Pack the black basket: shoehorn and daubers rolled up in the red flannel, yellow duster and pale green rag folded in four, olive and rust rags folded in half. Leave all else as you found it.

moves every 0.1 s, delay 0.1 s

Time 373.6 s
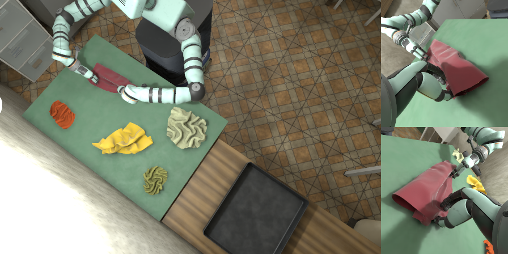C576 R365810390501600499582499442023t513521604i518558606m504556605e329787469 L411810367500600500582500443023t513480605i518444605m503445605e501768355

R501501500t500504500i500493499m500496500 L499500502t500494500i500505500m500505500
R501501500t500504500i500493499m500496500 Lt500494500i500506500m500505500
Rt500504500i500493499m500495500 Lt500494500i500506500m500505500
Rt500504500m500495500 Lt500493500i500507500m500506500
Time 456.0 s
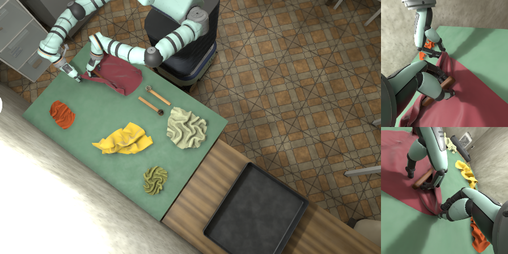C576 R347807389500600500568500427000t509535605i518537604m505544606e347780473 L368809400500600500563500578021t513477605i518443605m504443605e453757393

Lt500496500i500504500m500504500
Lt500496500i500504500m500504500
Lt500496500i500504500m500504500
Lt500496500i500504500m500505500
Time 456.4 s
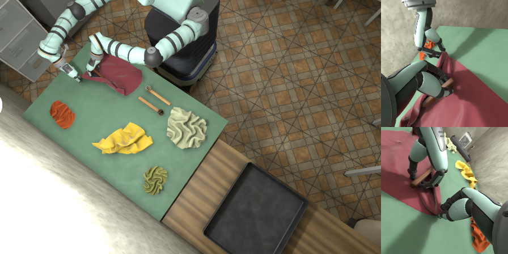C576 R347807389500600500568500427000t509535605i518537604m505544606e347780473 L368809400500600500563500578012t513472605i518448605m504448605e453757393

Lt499500500i500504500m499500500
Li500503500
Lt501490497i500505499m500504499
Lt502478492i499511495m501508497
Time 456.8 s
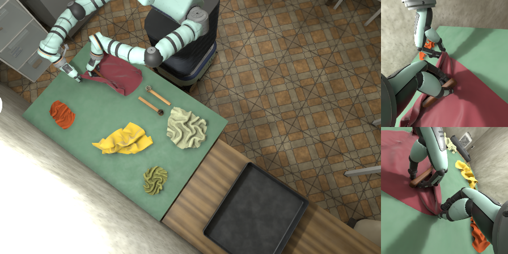C576 R347807389500600500568500427000t509535605i518537604m505544606e347780473 L368809400500600500563500578010t513472605i518450605m503448605e453757393

Lt504470486i499517492m501511496
Lt504471486i499518492m500511495
hold
hold
